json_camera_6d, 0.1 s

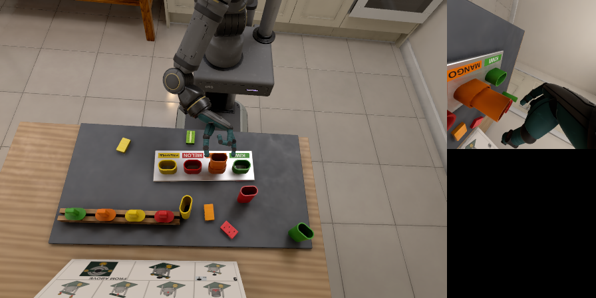R -8 10 725, 1 100 1, 100 -1 10, 39, tips 12 4 105, 12 74 106, 6 37 57. Base. Camera 782, 10 -44 -90
{"arm": {"position": [-0.008, 0.010, 0.725], "rotation": [-0.098, -0.008, 0.995, 0.995, -0.015, 0.098], "gripper": 0.039, "thumb": [0.012, 0.004, 0.105], "index": [0.012, 0.074, 0.106], "middle": [0.006, 0.037, 0.057]}, "base": [0.000, 0.000, 0.000]}

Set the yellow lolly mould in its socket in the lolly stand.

{"arm": {"position": [-0.007, 0.005, 0.714], "rotation": [-0.097, -0.008, 0.995, 0.995, -0.015, 0.097], "gripper": 0.040, "thumb": [0.013, 0.004, 0.105], "index": [0.012, 0.075, 0.106], "middle": [0.006, 0.037, 0.062]}, "base": [0.000, 0.000, 0.000]}
